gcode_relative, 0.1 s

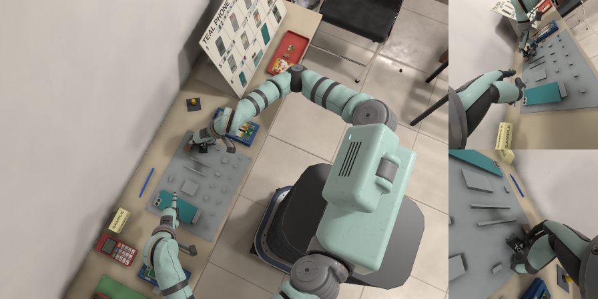R 547 -33 4, -2 0 -100, 89 45 -1, 14, tips 14 20 90, 14 56 92, 5 37 58. L 500 249 115, 0 0 -100, -49 87 0, 0, tips 26 -68 76, 22 -117 86, 5 -34 53. Base. Camera 307 298 1257, 13 -26 -96, -91 -42 0

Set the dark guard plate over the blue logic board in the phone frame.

T1 G91 G1 X0.0 Y-0.1 Z1.9 A0.0 B0.0 C0.0 S0.0
